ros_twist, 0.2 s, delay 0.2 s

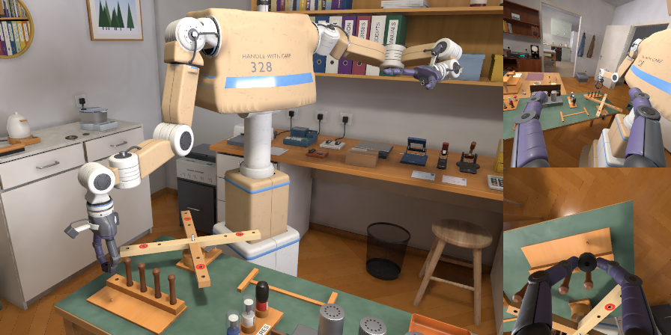R 171 -597 118, 0 -1 -100, -98 -19 0, 23, tips 0 -20 146, 0 20 146. L 373 294 557, 2 -100 -7, -97 -3 22, 126, tips 0 75 146, 0 -74 147. Base. Camera 1039 -784 666, -76 56 -33, 59 81 1

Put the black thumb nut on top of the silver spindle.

right_twist: {linear: {x: 0.000, y: 0.000, z: 0.000}, angular: {x: 0.00, y: 0.00, z: 0.00}}
right_gripper: {position: 0.008}
right_thumb: {thumb_x: 0.000, thumb_y: 0.000, thumb_z: 0.000}
right_index: {index_x: 0.000, index_y: 0.000, index_z: 0.000}
left_twist: {linear: {x: 0.001, y: -0.002, z: 0.000}, angular: {x: 0.00, y: 0.00, z: 0.00}}
left_gripper: {position: 0.126}
left_thumb: {thumb_x: 0.000, thumb_y: 0.000, thumb_z: 0.000}
left_index: {index_x: 0.000, index_y: 0.000, index_z: 0.000}
cmd_vel: {linear: {x: 0.000, y: 0.000}, angular: {z: 0.00}}
